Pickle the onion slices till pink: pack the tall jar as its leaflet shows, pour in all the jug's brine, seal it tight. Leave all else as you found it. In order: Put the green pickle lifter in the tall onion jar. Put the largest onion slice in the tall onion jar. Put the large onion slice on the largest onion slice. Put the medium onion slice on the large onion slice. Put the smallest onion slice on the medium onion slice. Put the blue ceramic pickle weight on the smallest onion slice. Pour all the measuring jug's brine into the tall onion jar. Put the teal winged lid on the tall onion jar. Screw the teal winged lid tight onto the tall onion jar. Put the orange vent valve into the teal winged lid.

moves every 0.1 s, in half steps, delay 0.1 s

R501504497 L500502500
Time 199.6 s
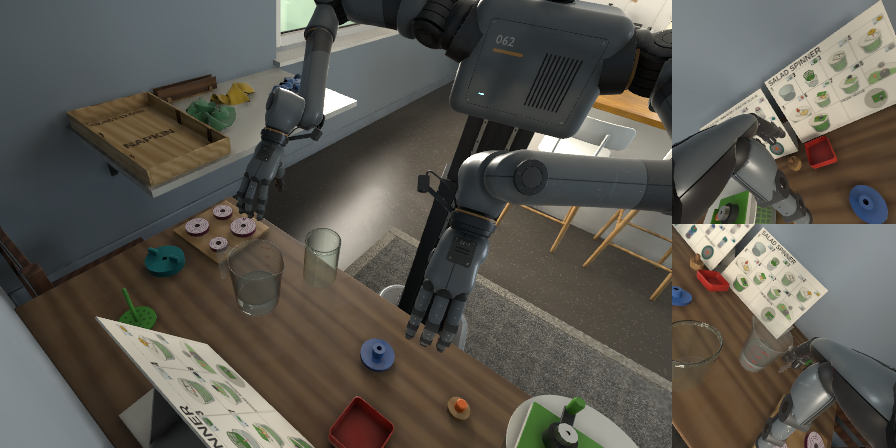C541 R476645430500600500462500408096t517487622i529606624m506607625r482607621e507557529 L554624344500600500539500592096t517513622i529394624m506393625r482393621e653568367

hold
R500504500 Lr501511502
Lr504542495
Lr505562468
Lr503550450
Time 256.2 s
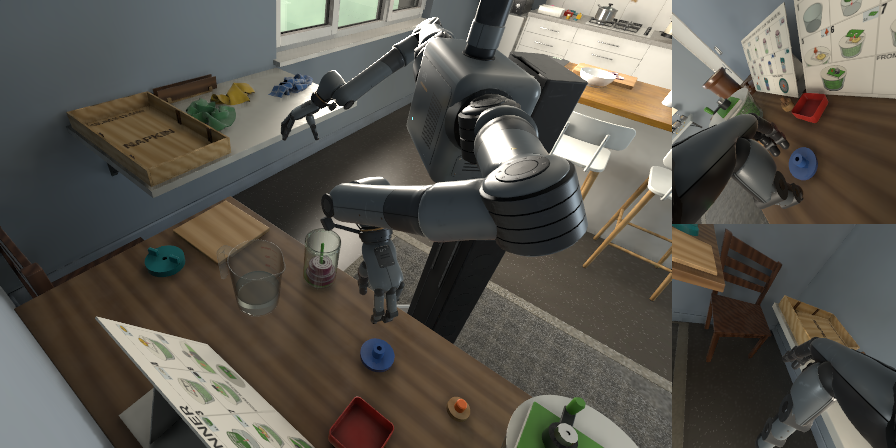C541 R485672565500600500400500490096t517487622i529606623m506607625r482607621e587584586 L540661369500600501455499589054t517489624i527418625m506418625r487460567e565565333

L528554456500466500500
L522556463500472500500
L515554475500480500500
L509550487500488500500
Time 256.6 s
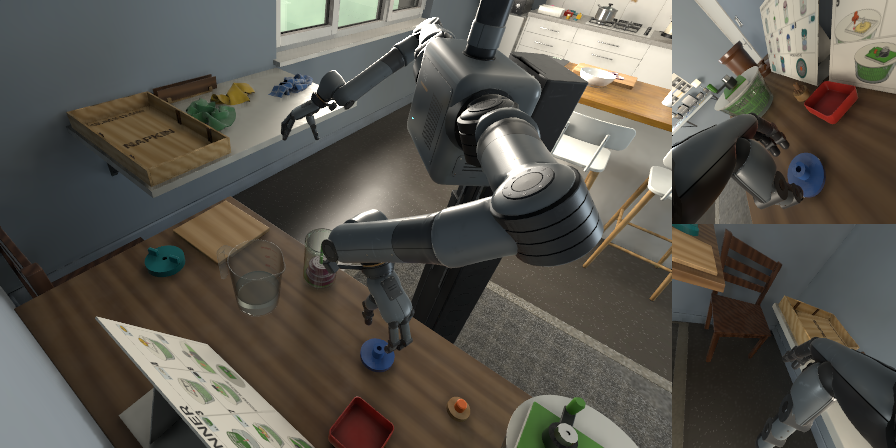C541 R485672565500600500400500490096t517487622i529606623m506607625r482607621e587584586 L545672360500600501436500577054t517489624i527418625m506418625r487460567e569567332

L504532494
hold
hold
hold
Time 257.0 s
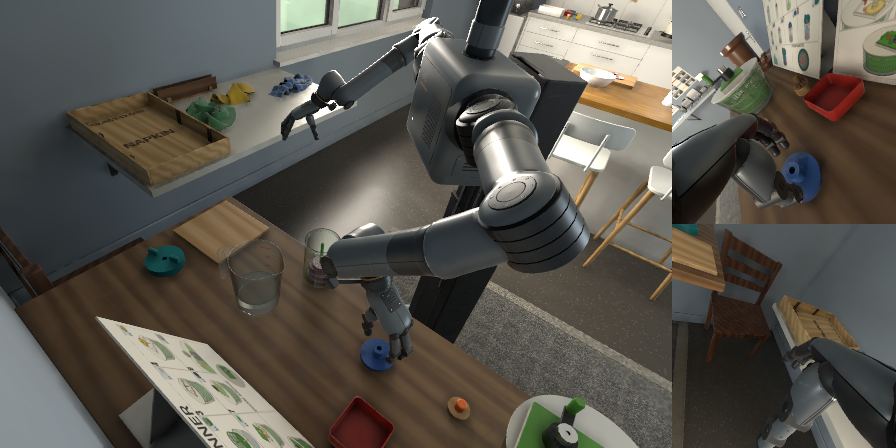C541 R485672565500600500400500490096t517487622i529606623m506607625r482607621e587584586 L546677359500600501433500574054t517489624i527418625m506418625r487460567e567570332

hold
L500518500t500498500i500502500m500503500e493496503
L502532499t500492500i499508500m500506500
L501536497t500490500i499506500
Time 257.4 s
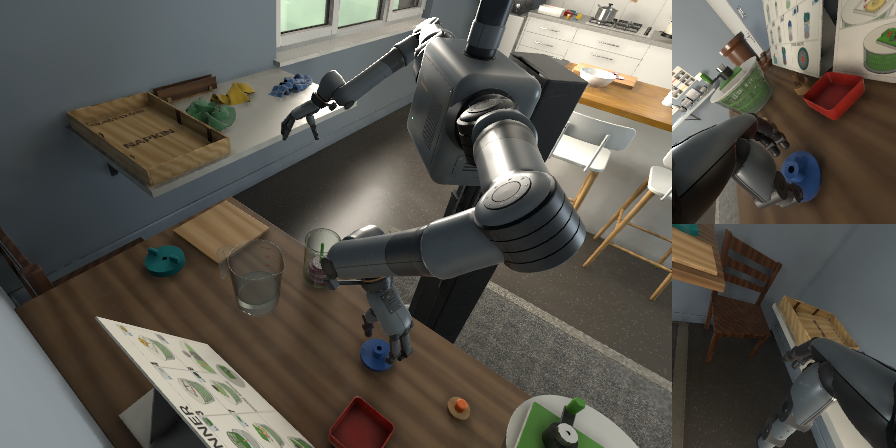C541 R485672565500600500400500490096t517487622i529606623m506607625r482607621e587584586 L546679359500600501433500575052t517488624i527419625m506420625r487460567e565570332

L502530499t500496499i499506499m500506499
L503518501t500496499i500504499m500505499
Lm500502499
Lt500500501i500501500m500501500
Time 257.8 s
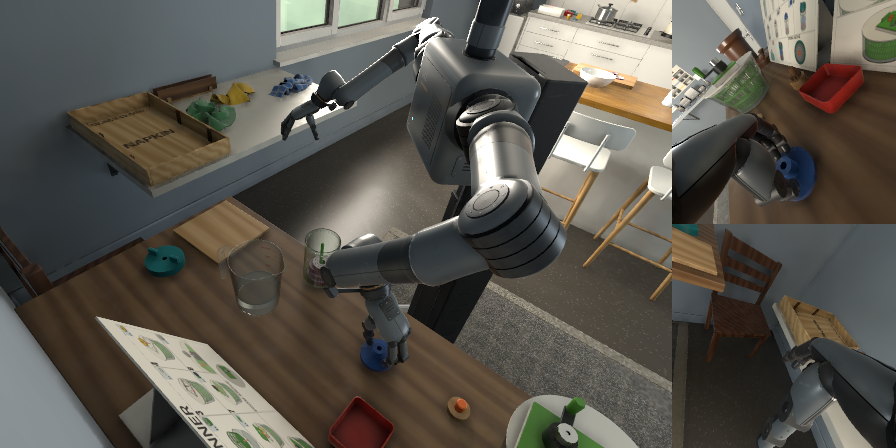C541 R485672565500600500400500490096t517487622i529606623m506607625r482607621e587584586 L547684359500600501433500575036t517480623i526427624m506427624r487460567e562574333

Lt500499500m500501500
Lt500499500i500501500
Lt500495500i500504500m500504500
Lm500504500
Lt500496500i500504500m500504500
Lt500495500i500504500m500504500
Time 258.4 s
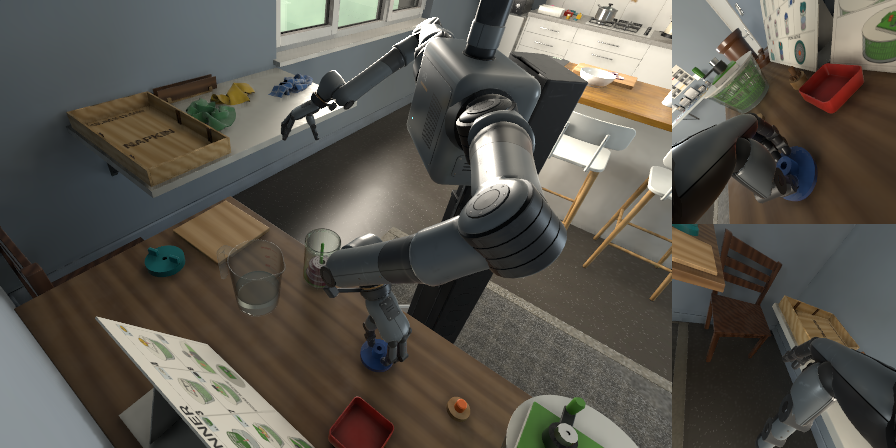C541 R485672565500600500400500490096t517487622i529606623m506607625r482607621e587584586 L547684359500600501433500575028t517475624i526431624m506431624r487460567e562574333

Li500504500m500504500
Lt500501500i500504500m500504500
Li500504500m500504500
Lt500498499i500499500m500499500
Lt501490498i500502499m500502499r500500499
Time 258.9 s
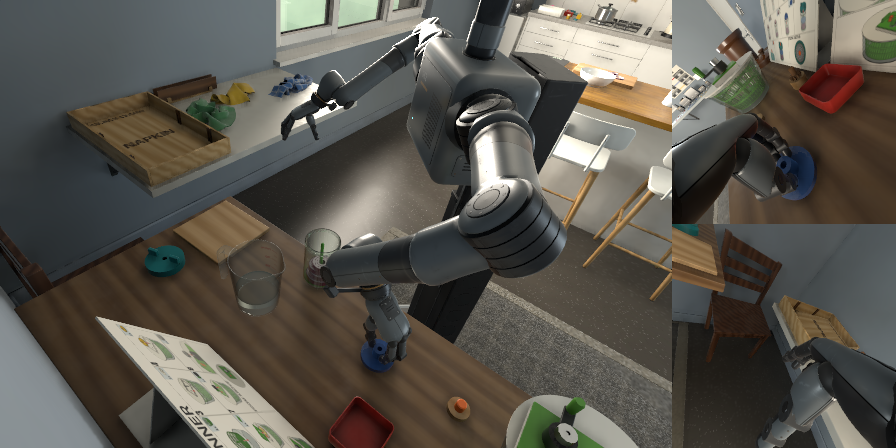C541 R485672565500600500400500490096t517487622i529606623m506607625r482607621e587584586 L547684359500600501433500575022t517475624i525436625m506436624r487460567e562574333

Lt501483496i500505498m500505498r500500497
Lt502481495i499508498m500508497
L498498501r500500497
L496470502500502500500i499509498m500509497r500500497
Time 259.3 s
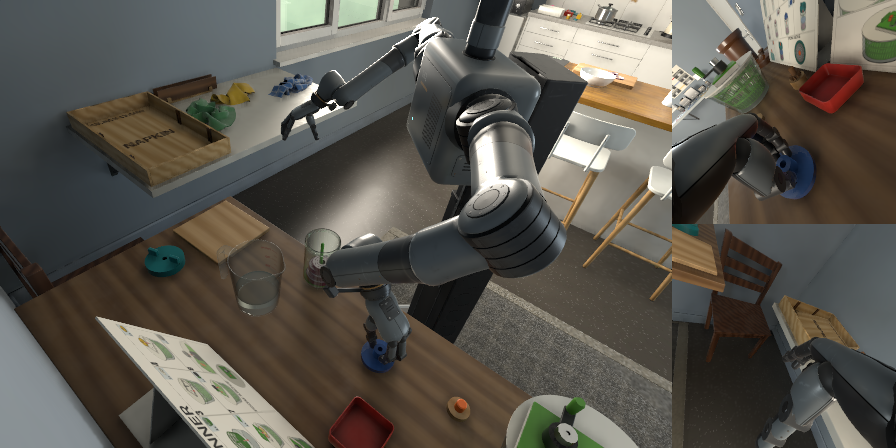C541 R485672565500600500400500490096t517487622i529606623m506607625r482607621e587584586 L547684359500600501433500575018t517470623i525436624m506436624r487460564e562574333

L493440508500506500500r500500497
L484420527500514500500i499509497r500500497
L476412542498522501500r500500497
L469412550498528501500
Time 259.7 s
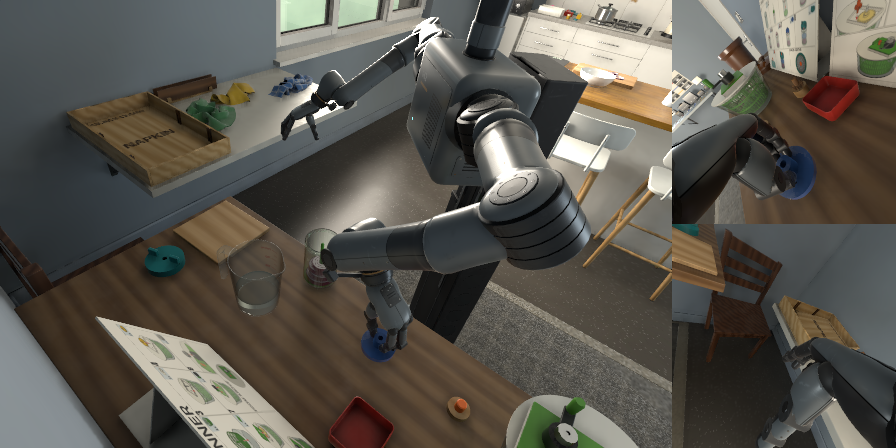C541 R485672565500600500400500490096t517487622i529606623m506607625r482607621e587584586 L545673361500600501437499578017t517470623i525436624m506436624r487460561e567568332

L464416555499530498500r500499498
L463418557499532498500
L462422560500532500500
L458436569500534500500r500499499e445480520
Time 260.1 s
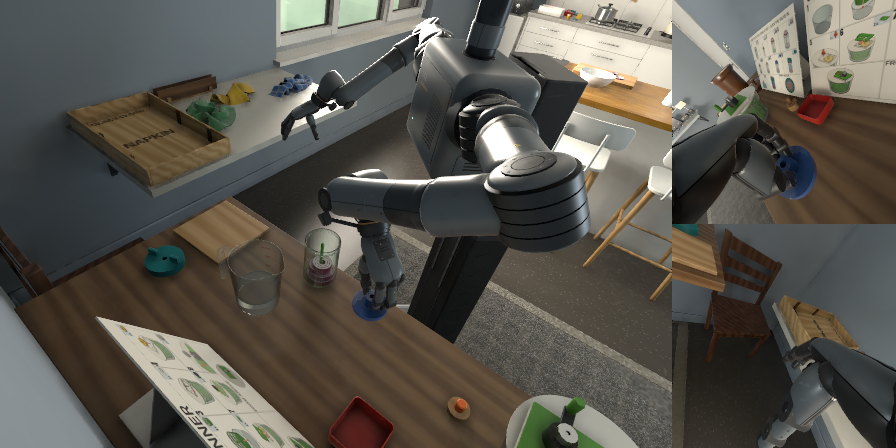C541 R485672565500600500400500490096t517487622i529606623m506607625r482607621e587584586 L537653373500600500456500590017t517470623i525436624m506437624r487459558e565564334

L451454579500534500500e417486531
L444478587500532500500e398498542
L439494591500532500500e392502556
L441502590500530500500e397486571
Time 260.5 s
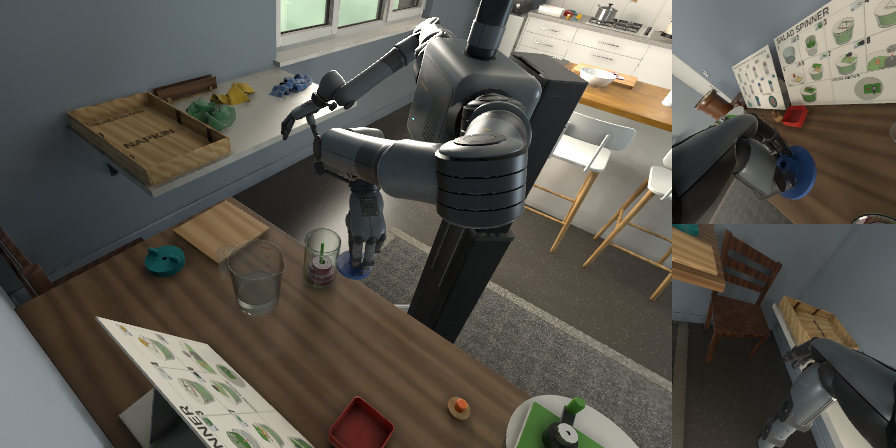C541 R485672565500600500400500490096t517487622i529606623m506607625r482607621e587584586 L527643389500600500480500598017t517470623i525436624m506436624r487458557e547563340

L447504585502528499500e414466581
L457510572503524501500e439472567
L466518558501520502500
L477528535501514502500
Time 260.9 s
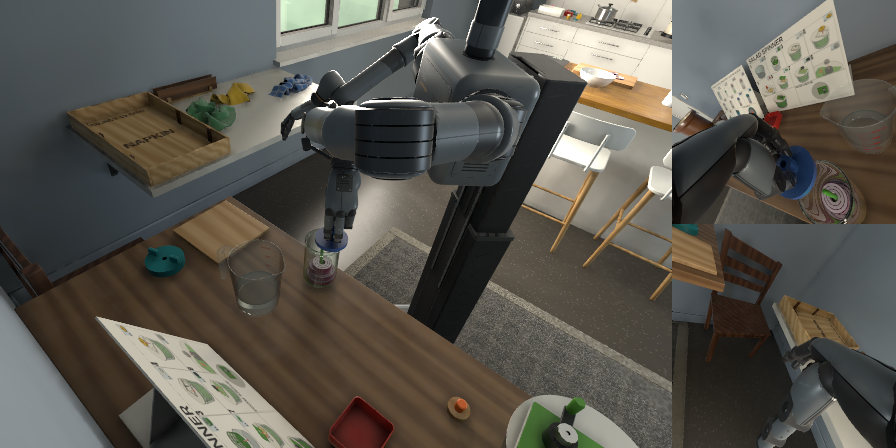C541 R485672565500600500400500490096t517487622i529606623m506607625r482607621e587584586 L515643407501600500501500600017t517470623i525436624m506437624r487458557e526560356

L486534518
L494522507
hold
L502502499500502500500
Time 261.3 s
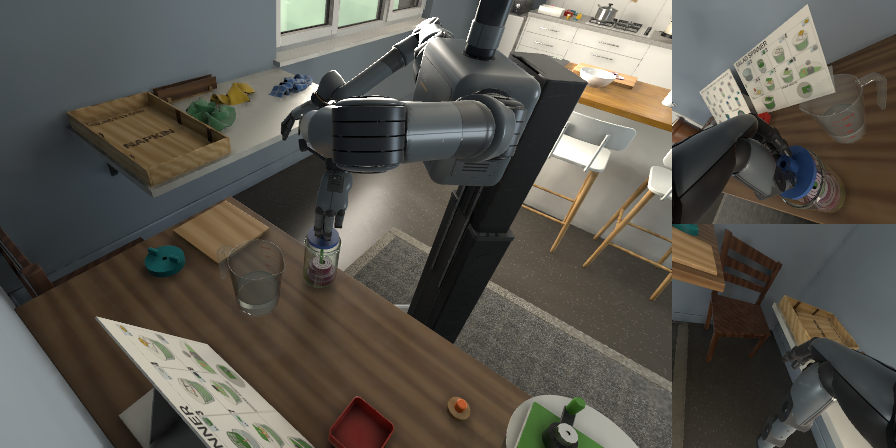C541 R485672565500600500400500490096t517487622i529606623m506607625r482607621e587584586 L511649412500600500507500600017t517470623i525436624m506437624r487458557e521564362

hold
hold
L500502500
L502504504
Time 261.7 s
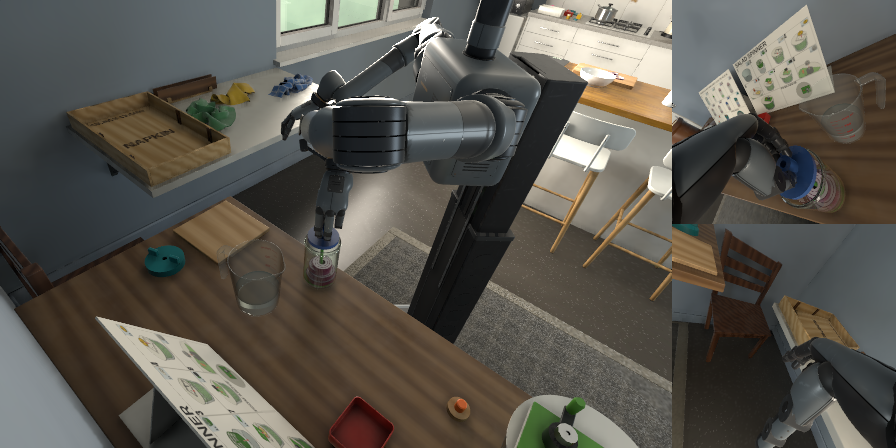C541 R485672565500600500400500490096t517487622i529606623m506607625r482607621e587584586 L512649412500600500508500600017t517470623i525436624m506437624r487458557e521564362

L501506506
L500508504
L501510502
L500512500
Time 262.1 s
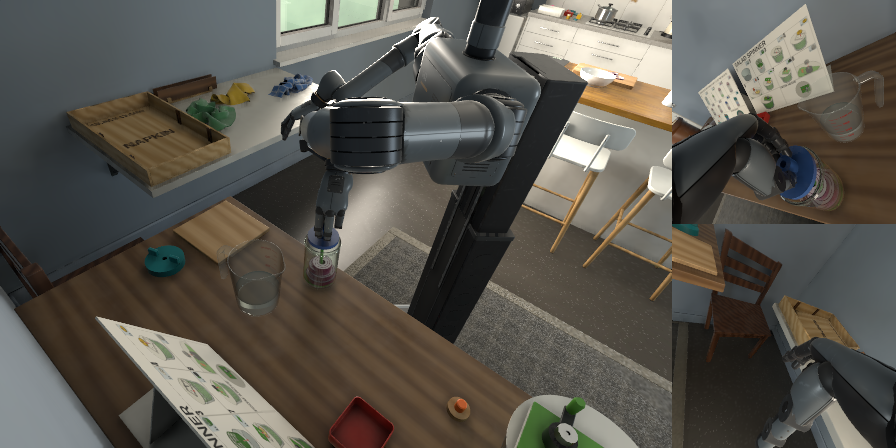C541 R485672565500600500400500490096t517487622i529606623m506607625r482607621e587584586 L512650413500600500508500600017t517470623i525436624m506437624r487458557e520564363

L500512500
L500512500
L500512500
L500512500
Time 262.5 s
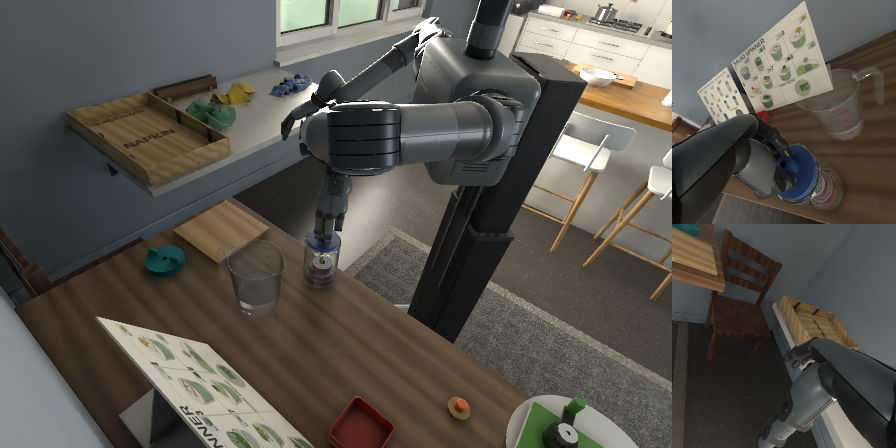C541 R485672565500600500400500490096t517487622i529606623m506607625r482607621e587584586 L512652413500600500508500600017t517470623i525436624m506437624r487458557e519566363

L500512500
L500512500
L500512500
L500512500
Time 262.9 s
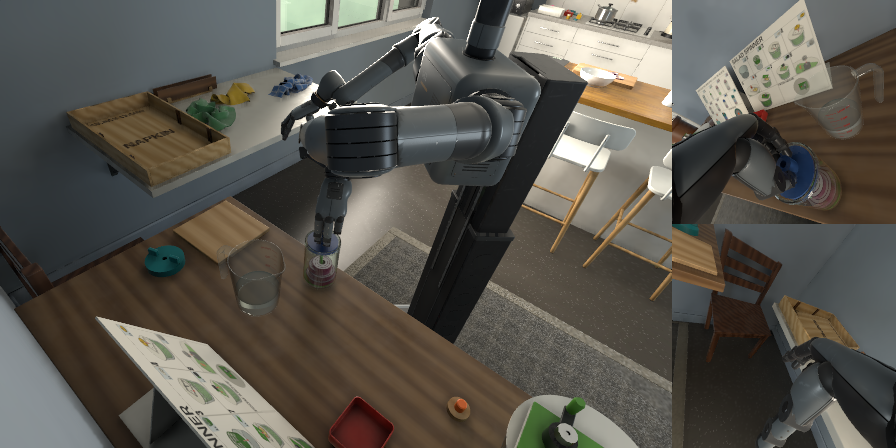C541 R485672565500600500400500490096t517487622i529606623m506607625r482607621e587584586 L512654413500600500508500600017t517470623i525436624m506437624r487458557e519567364

L500512500
L500512500
L500512500
L500512500
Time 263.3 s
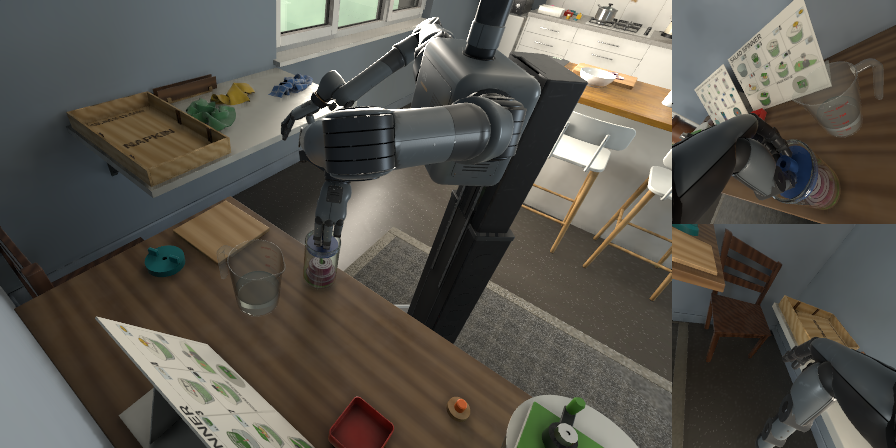C541 R485672565500600500400500490096t517487622i529606623m506607625r482607621e587584586 L512657413500600500508500600017t517470623i525436624m506437624r487458557e518569364

L500512500
L501512502
L503512501
hold
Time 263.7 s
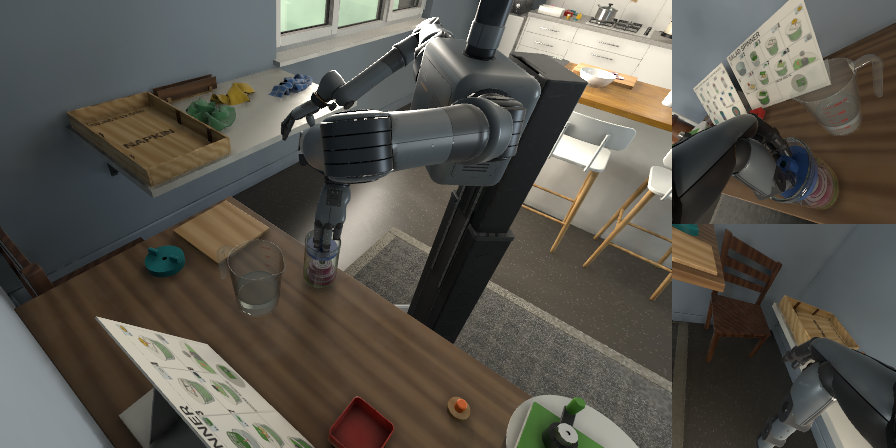C541 R485672565500600500400500490096t517487622i529606623m506607625r482607621e587584586 L512659413500600500508500600017t517470623i525436624m506437624r487458557e518570365

hold
L499502498
hold
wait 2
R493494470500502500500t500505501i499495501m500494500r500495500 Lt501491498i500504499m500504498
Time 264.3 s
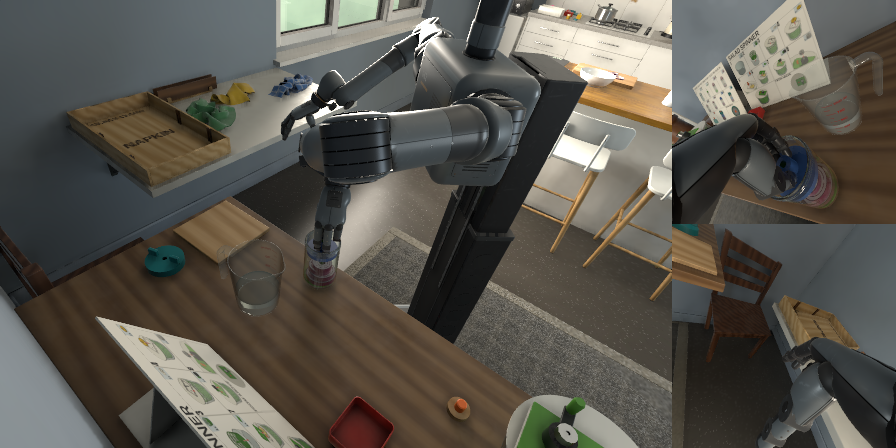C541 R485672565500600500400500490096t517487622i529606623m506607625r482607621e587584586 L512660413500600500508500600017t517470623i525436624m506437624r487458557e518570365

R489486439497506499500t500511502i499489501m500489500r501489500 Lt500501500i500501500m500501500
R485482417495508498500i499493501m500489500r501489500 L500500500i500499500m500499500
R483484404495508498500t500506500i500495500m500495500r500496500 L500498500t500501500i500498500m500498500
R482484398495510498500t500503500r500497500 L500494500t500501500i500497500m500497500
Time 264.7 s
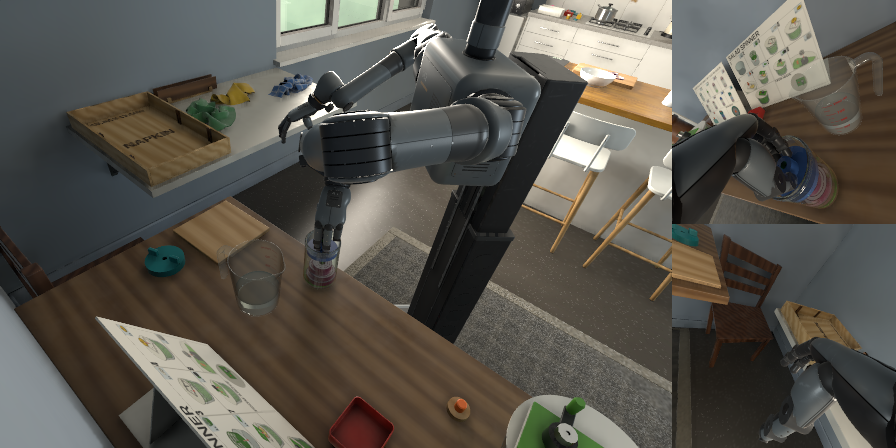C541 R483669551501600497400501495082t517498624i528597625m506596625r483596621e586589585 L512659413500600500508500600021t517473624i525435624m506436625r487458557e518570365

R482486398496510500500t500515501i499490501m500496500 L501484497t500502500i500497500m500497500
R480486399496508500500t500504500i500499500m500499500 L501464488t500508500i501492500m500491500r500501504
R482484398495508498500t500497500m500499500 L501450475500498500500i501494500r500502506
R482484398495510498500 L503460441m500495500r500502506
